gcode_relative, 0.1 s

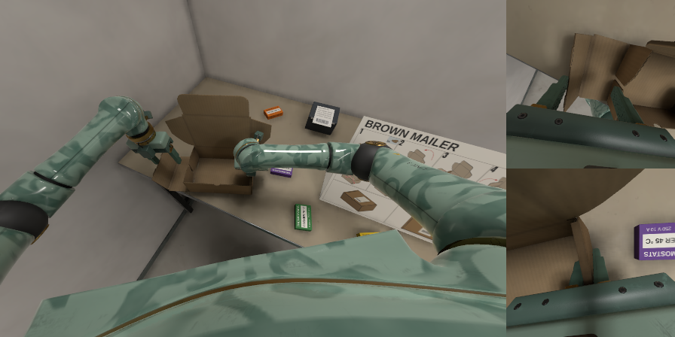R 475 -70 801, 39 -10 -91, -23 -97 0, 9. L 513 229 867, -1 -8 -100, -21 -97 9, 73. Base. Camera 132 -12 1359, 51 -9 -85, -17 -98 0

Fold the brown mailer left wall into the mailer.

T1 G91 G1 X0.0 Y0.0 Z0.0 A0.0 B0.0 C0.0 S6.3
T2 G91 G1 X3.9 Y18.6 Z3.3 A-3.8 B-0.3 C0.3 S33.3
M100 (base) 0.0 -0.1 -0.1
